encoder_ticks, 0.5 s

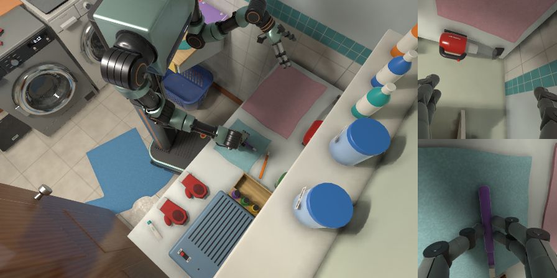R joints -1 -9 83 16 -73 -73, 445 -85 887, 17 40 -90, 33 84 43, 9, tips 0 -13 145, 12 13 146, -12 14 146. L joints -1 1 136 0 -85 -89, 520 241 1218, 76 0 -64, -1 100 0, 126, tips 0 75 145, 12 -74 147, -12 -74 147. Torso joints 938. Base. Camera 433 -559 2033, -12 35 -93, 94 33 0
2037,1948,2994,2225,1223,1220,9,0,-13,145,12,13,146,-12,14,146,2040,2058,3595,2052,1078,1034,126,0,75,145,12,-74,147,-12,-74,147,938,0,0,2048

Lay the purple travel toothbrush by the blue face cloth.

2039,1951,2987,2228,1228,1219,0,0,-3,141,12,5,143,-12,6,143,2040,2058,3595,2052,1078,1034,126,0,75,145,12,-74,147,-12,-74,147,938,0,0,2048
